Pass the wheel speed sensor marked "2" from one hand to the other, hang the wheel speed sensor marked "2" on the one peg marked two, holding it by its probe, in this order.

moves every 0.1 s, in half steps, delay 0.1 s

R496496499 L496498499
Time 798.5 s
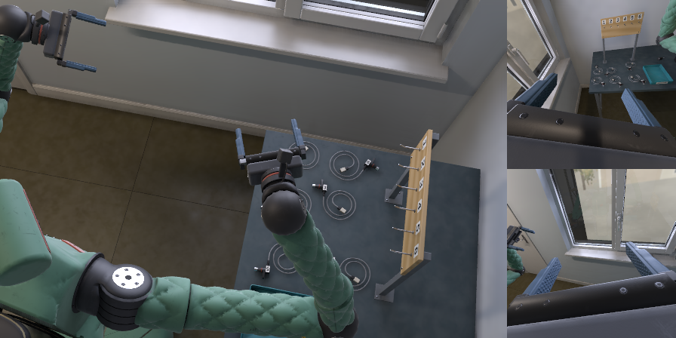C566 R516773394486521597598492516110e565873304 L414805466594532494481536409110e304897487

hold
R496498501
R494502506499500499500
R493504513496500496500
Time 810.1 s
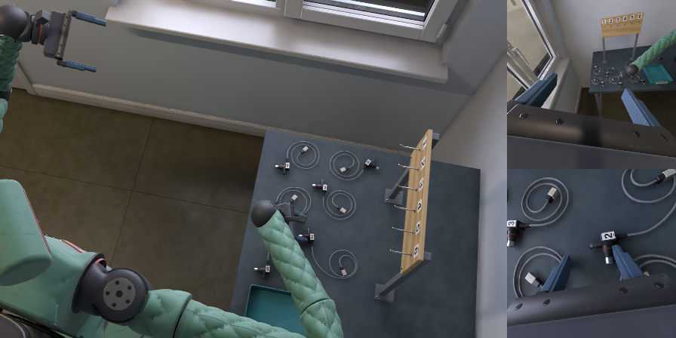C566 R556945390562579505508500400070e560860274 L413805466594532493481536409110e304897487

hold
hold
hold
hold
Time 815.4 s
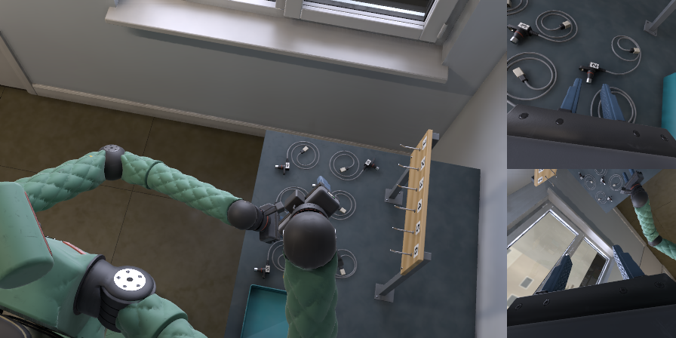C566 R536758349510576564434554447070e531812235 L548934384575566498501495400033e397930439

L501500499499502499500
hold
hold
hold
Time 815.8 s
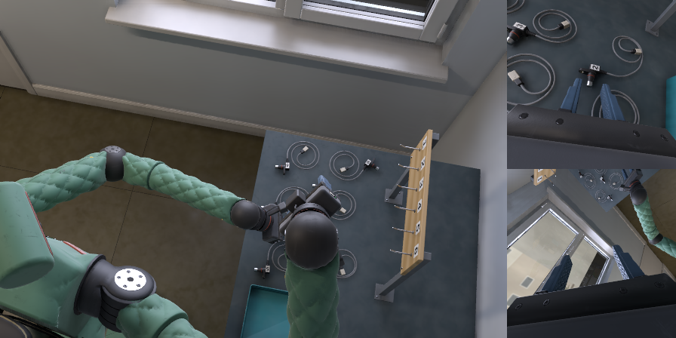C566 R536758349510576565434554447070e531813235 L549936384576565497500495400033e397930439

hold
R496496499 L496494499
R494496497 L496492499
hold
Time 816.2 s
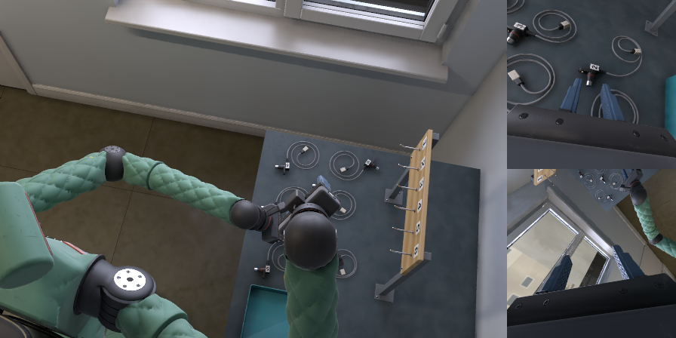C566 R536758349510576565434554447070e531812235 L549935384576565497500495400033e397930439

hold
hold
L507506498500500500497
L517516497
L531528497
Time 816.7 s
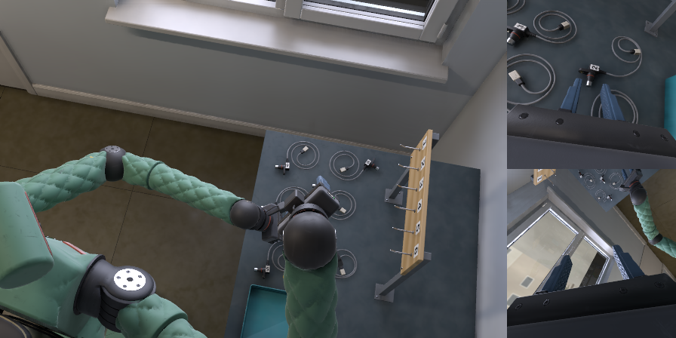C566 R535758349510576565434554447070e531813235 L550936384576565497500494400030e398930438

L537532497501502499500
L530530498
L518520498e521482495
L510512498e517470508
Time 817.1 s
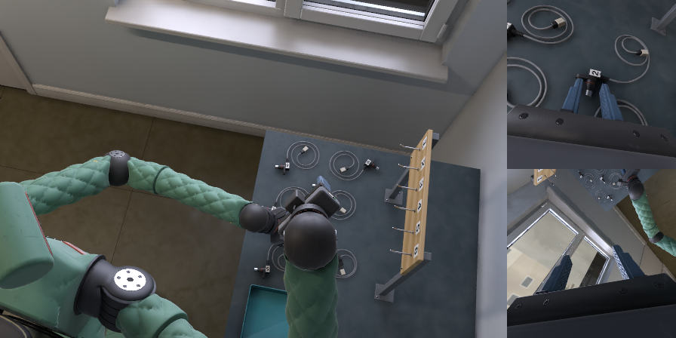C566 R536758349510576565434554447070e531812235 L557943383576565496499495400030e402929435

L504504499500500500497e516470510
Le511484503
hold
L499498499
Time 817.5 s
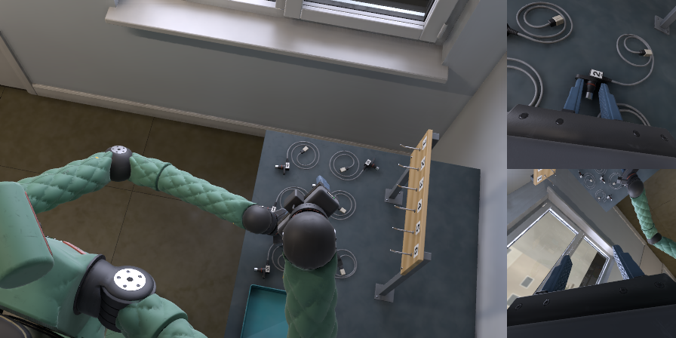C566 R535758349510576565434554447070e531813235 L558945383576565496500495400027e403925437

L499498499500500500473
hold
hold
hold
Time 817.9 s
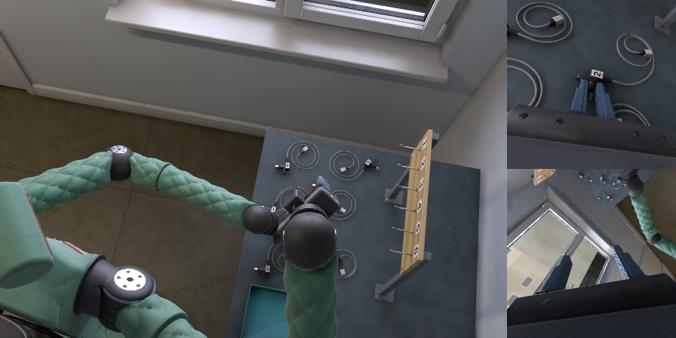C566 R535758349510576565434554447070e531813235 L559945383576565496500495400014e403925437

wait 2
L497492500
L497482500
L499460499497500500500
L500436497494498500500
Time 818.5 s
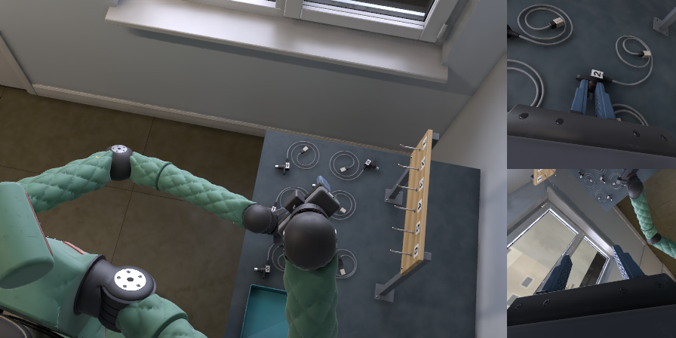C566 R535758349510576565434554447070e531812235 L559943384576565496500495400014e403925438

L500412494490494502500e525464502
L501394493484492502500e533430518
L503388491480490503500e534416522
L504386493477490503500e536406523
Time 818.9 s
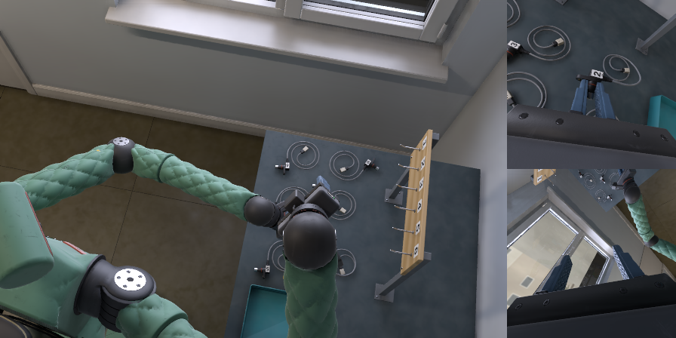C566 R535757349510576565434554447070e531812235 L559921383575566493505484401014e408912442

R496498499 L504390493477488503500e531422514
L504384493477488503500e530410515
L501386493477488503500e529408514
L498384493477488503500e524400515
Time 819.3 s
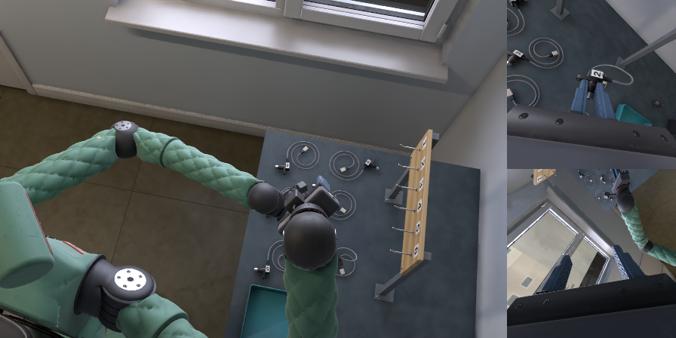C566 R535758349510576565434554447070e531813235 L561898381574567489515468406014e413893447

L496386493476488505500e523418505
L494386494476488505500e520410505
L494386494475488506500e518418501
L494384497475486506500e514404503
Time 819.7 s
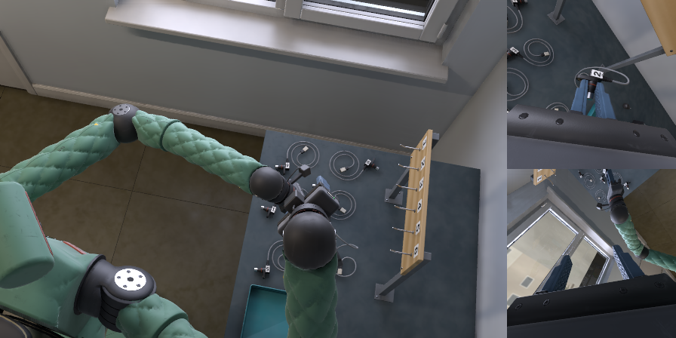C566 R535758349510576565434554447070e531813235 L560874380572567484525453415014e416874450

L493386496475486506500e515418495
L489386497475486506500e511430494
Re511512508 L486388497473486508500e507422496
L484382499472484509500e508420491
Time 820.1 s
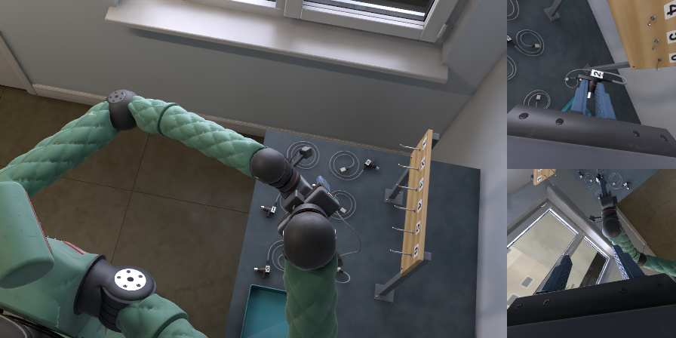C566 R535758349510576565434554447070e531813235 L559851380570568478536439429014e416855451

L482378499470484510500
L479378499468484510500
L475380500468482510500e496416493
L472380500468482513500e476368499
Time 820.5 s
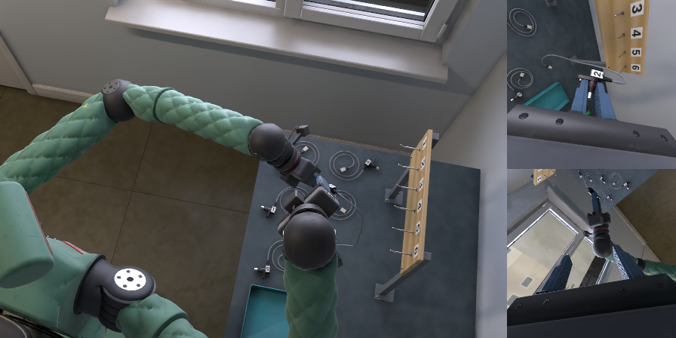C566 R535758349510576565434554447070e532813235 L556829380568568472548430447014e417846450

R494494497500500500497 L466374503466480515500e460340498
R489488500501502501500 L460376503465480516500e467378491
R486478506504502504484 L458376506465478516500
R475458520509504511500 L456386508464478518500
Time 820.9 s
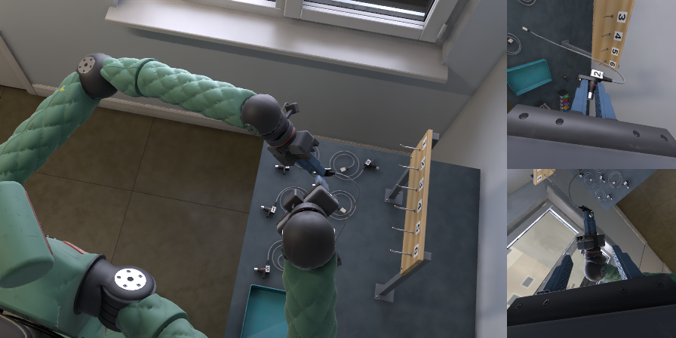C566 R534757349510575565433553448057e531812235 L549804381565568465562426473014e408817451

R464436537513506521486 L451388511462478519500
R450422552515508528500 L444394512462478522500
R443424562513508529492 L441398512462478522500
R449446567513508527500 L437402514461478523500
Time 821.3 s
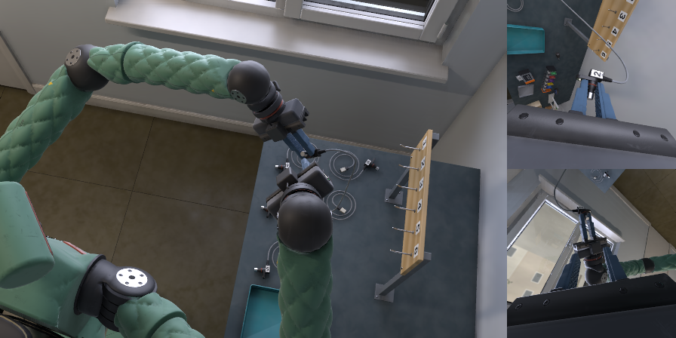C566 R527744358502571571423546456033e526800236 L539782383561567458575434503014e404806451

R460480570512506520497 L434412514464478523500
R476514568506502511500e520496528 L437426514466480523500
R488536561503500506500 L444436512471482522500
R495536545 L456452508478488517500
